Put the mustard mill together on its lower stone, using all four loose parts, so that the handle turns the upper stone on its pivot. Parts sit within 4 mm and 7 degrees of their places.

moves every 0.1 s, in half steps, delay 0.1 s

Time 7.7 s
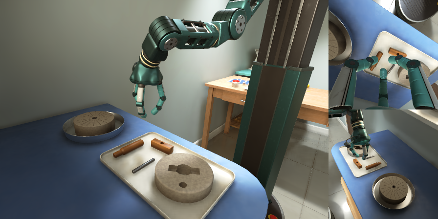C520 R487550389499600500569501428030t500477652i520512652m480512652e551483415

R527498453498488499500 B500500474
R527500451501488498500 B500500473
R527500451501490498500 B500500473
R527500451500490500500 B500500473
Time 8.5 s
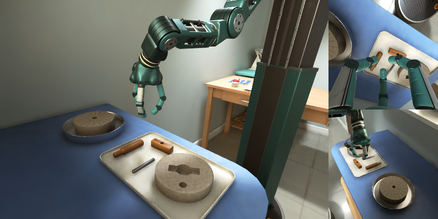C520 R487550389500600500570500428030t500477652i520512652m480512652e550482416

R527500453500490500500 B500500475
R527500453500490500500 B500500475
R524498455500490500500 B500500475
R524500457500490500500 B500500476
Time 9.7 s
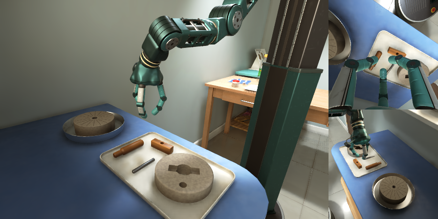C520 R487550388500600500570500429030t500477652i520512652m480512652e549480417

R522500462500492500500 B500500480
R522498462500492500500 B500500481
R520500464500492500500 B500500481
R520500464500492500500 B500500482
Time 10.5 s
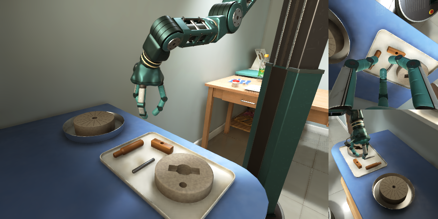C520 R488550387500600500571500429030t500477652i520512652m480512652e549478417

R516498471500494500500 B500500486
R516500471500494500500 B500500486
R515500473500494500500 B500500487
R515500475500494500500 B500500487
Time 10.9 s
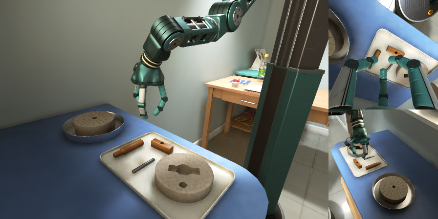C520 R488550386500600500571500429030t500477652i520512652m480512652e548477417

R514500477500494500500 B500500488
R512500478500494500500 B500500489
R512500478 B500500490
R512500478500496500500 B500500491
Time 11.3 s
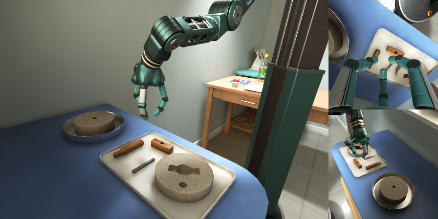C520 R488550386500600500572500430030t500477652i520512652m480512652e548476417

R511500482500496500500 B500500491
R508498484500496500500 B500500492
R508498484500496500500 B500500493
R508500486 B500500494
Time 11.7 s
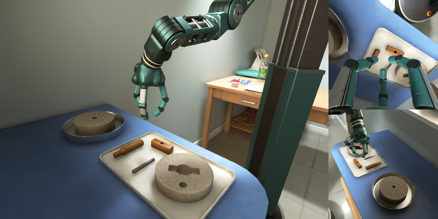C520 R489550385500600500572501430030t500477652i520512652m480512652e548475416

R509502488500498500500 B500500495
R507500489498498499500 B500500496
R507500489 B500500497
R506500493501498498500 B500500497
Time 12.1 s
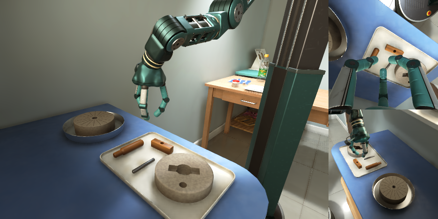C520 R489550384500600500572500430030t500477652i520512652m480512652e548475416

R503500495
R501498496500498500500
R503500497
R505500497 B501500500
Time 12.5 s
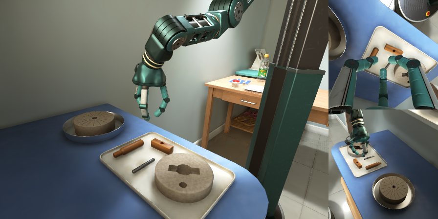C520 R490550383500600500572500431030t500477652i520512652m480512652e548474415

R507500498 B503500500
R509500498 B504500500
R510502501 B505500500
R511500499 B506500500
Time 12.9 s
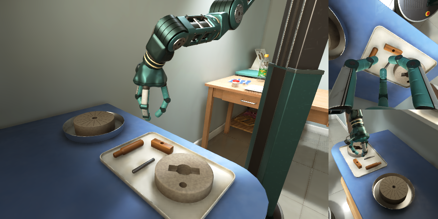C520 R490550383500600500572500431030t500477652i520512652m480512652e548476416

R515500498 B508500500
R517500498 B509500500
R519500499 B510500500
R521500499 B510500500
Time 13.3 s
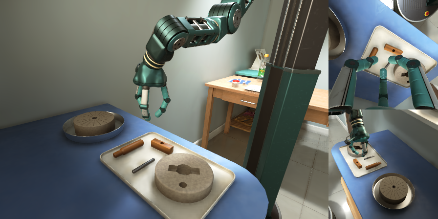C520 R490550383500600500572500431030t500477652i520512652m480512652e548479417

R525502498 B511500500
R526500496 B513500500
R528500497 B514500500
R528500497 B514500500
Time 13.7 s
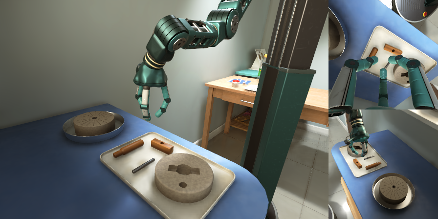C520 R490550383500600500572500431030t500477652i520512652m480512652e547483419

R530502497 B515500500
R532500496 B516500500
R534500496 B517500500
R533500498 B517500500
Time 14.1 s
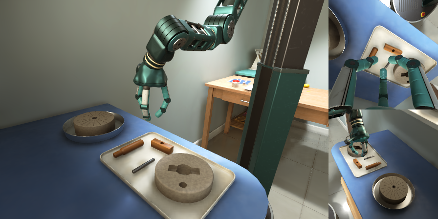C520 R490550383500600500572500431030t500477652i520512652m480512652e546486421

R534500496 B517500500
R534500496 B517500500
R536500497 B518500500
R536500497 B518500500
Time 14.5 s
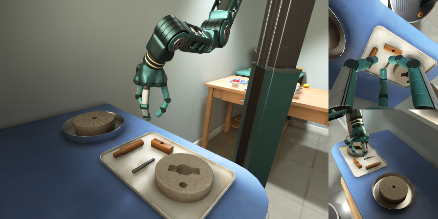C520 R490550383500600500572500431030t500477652i520512652m480512652e543490423

R536500497 B518500500
R536500495 B518500500
R536500497 B518500500
R534500496 B517500500
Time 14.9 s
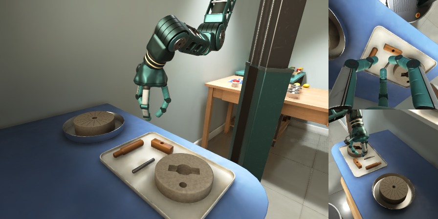C520 R490550383500600500572500431030t500477652i520512652m480512652e541493426

R534500496 B517500500
R534500496 B517500501
R534500496 B517500501
R532500498 B516500500
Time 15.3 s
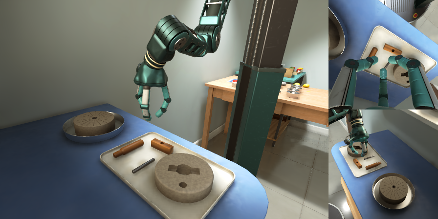C520 R491550383500600500572500431030t500477652i520512652m480512652e537495428

R530500497 B515500500
R528500497 B514500500
R528500497 B513500500
R526500496 B512500500
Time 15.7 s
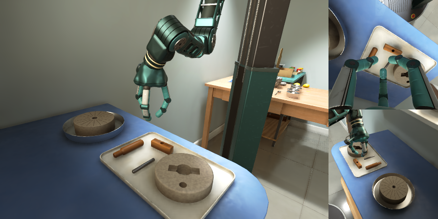C520 R491550383500600500572500431030t500477652i520512652m480512652e534496429

R523500498 B512500500
R521500499 B511500500
R517500498 B509500500
R517500498 B508500500
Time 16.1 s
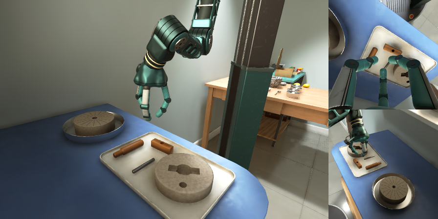C520 R490550383500600500572500431030t500477652i520512652m480512652e532497431

R517500498 B507500500
R513500499 B506500500
R508500500 B505500500
R506500500
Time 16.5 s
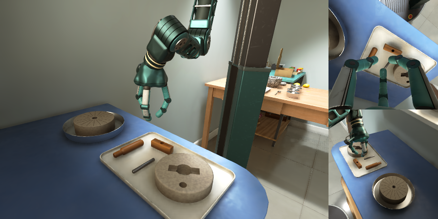C520 R491550383500600500572500431030t500477652i520512652m480512652e530497431

R504500499 B502500500
hold
R502498499
hold
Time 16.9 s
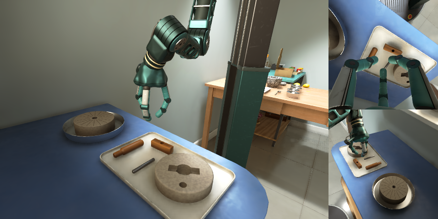C520 R491550383500600500572500431030t500477652i520512652m480512652e530498431

hold
hold
R500504500
R500516500e500516500
R500532500e500534500
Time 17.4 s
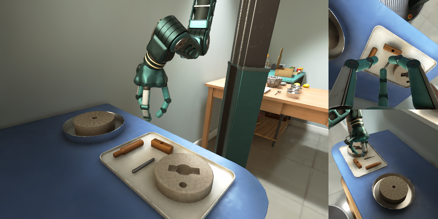C520 R491551383500600500572500431030t500477652i520512652m480512652e530498431

R500548500e500546500
R500554500e500546500
R500552500e500544500
R499544502e500544500
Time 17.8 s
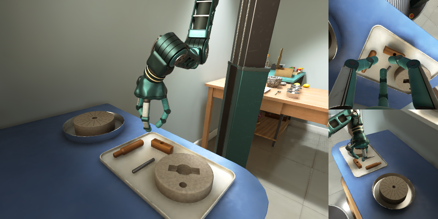C520 R491561383500600500573500431030t500477652i520512652m480512652e530506431

R500530500e500544500
R500514500e500528500
hold
hold
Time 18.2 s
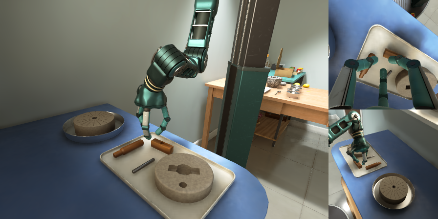C520 R491566383500600500572500431030t500477652i520512652m480512652e530514431

hold
hold
R503502482
R504502462
R507502442
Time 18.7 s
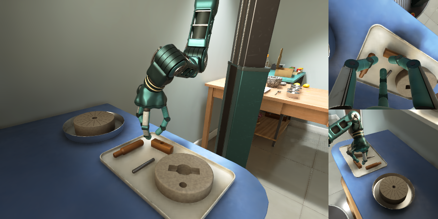C520 R491566382500600500572500431030t500477652i520512652m480512652e529513430

R507506432
R509512426
R507520432
R506536454
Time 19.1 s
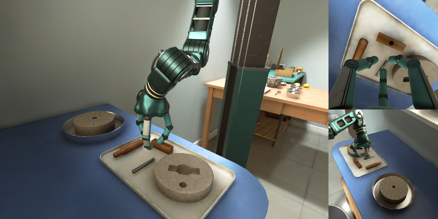C520 R493568369500600500572500431030t500477652i520512652m480512652e527506418

R502548478
R502544494
R501528498
R500514500
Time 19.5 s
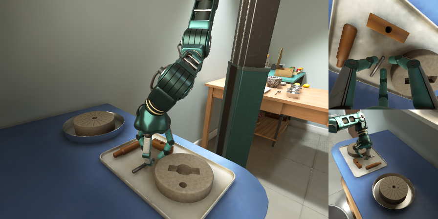C520 R493576362500600500572500431030t500477652i520512652m480512652e526498409

hold
hold
Rt500502501i499499501m501499501
Rt500504500i497498500m503498500
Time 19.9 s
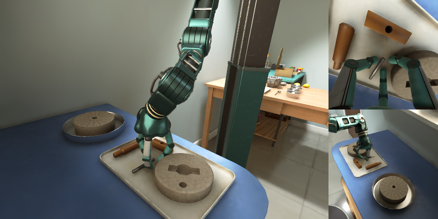C520 R493578362500600500572500431030t500477652i520512652m480512652e526497409

Rt500504500i496498500m504498500
Rt500505500i495497500m504497500
Rt500504500m504498500
Rt500504500i496498500m504498500
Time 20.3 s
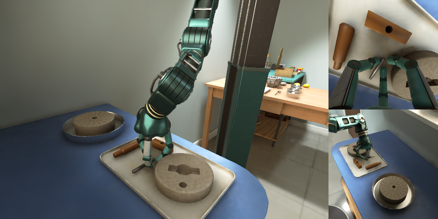C520 R493577362500600500572500431020t500482652i516509652m484509652e526497409

Rt500505500i496498500m504498500
Rt500505500i496498500m504498500
Rt500499500i496498500m504498500
Rt500499500i500500499m505497500
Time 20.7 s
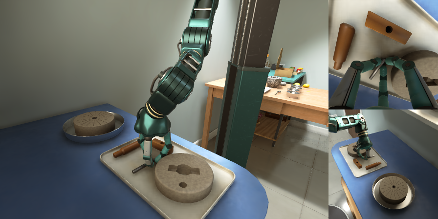C520 R493577362500600500572500431013t500486653i513508653m487507653e526497409

Rm505497500
Ri501501500m505497500
Rm506497499
R501504504t500502499m503498499
Rt500507497i493496497m508495495
